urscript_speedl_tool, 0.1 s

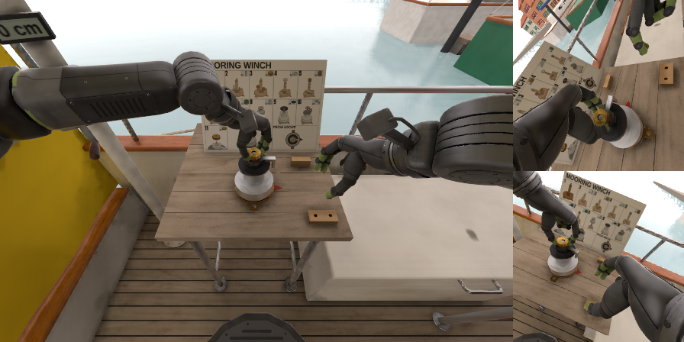R 144 298 251, -34 94 0, -1 0 100, 56, tips 15 11 124, 24 83 126, 6 82 125, -10 40 66, -22 40 59. L -7 322 360, -1 100 0, -75 0 -66, 27, tips 16 -24 124, 24 -66 125, 6 -66 125, -10 -40 62, -21 -40 56. Base. Head 0 38. Camera 470, 0 74 68, 100 0 0

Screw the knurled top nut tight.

speedl(in_tool([0.000, 0.000, 0.000, 0.00, 0.00, 0.00]), a=5) # right
rq_move(104) # right
set_thumb([0.000, 0.000, 0.000]) # right
set_index([0.000, 0.000, 0.000]) # right
set_middle([0.000, 0.000, 0.000]) # right
set_ring([0.000, 0.000, 0.000]) # right
set_little([0.000, 0.000, 0.000]) # right
speedl(in_tool([0.002, -0.001, -0.009, 0.02, 0.01, 1.54]), a=5) # left
rq_move(223) # left
set_thumb([0.000, 0.000, 0.000]) # left
set_index([0.000, 0.000, 0.000]) # left
set_middle([0.000, 0.000, 0.000]) # left
set_ring([0.000, 0.000, -0.009]) # left
set_little([0.000, 0.000, 0.000]) # left
set_base([0.000, 0.000, 0.00])
set_head([0.00, 0.00])
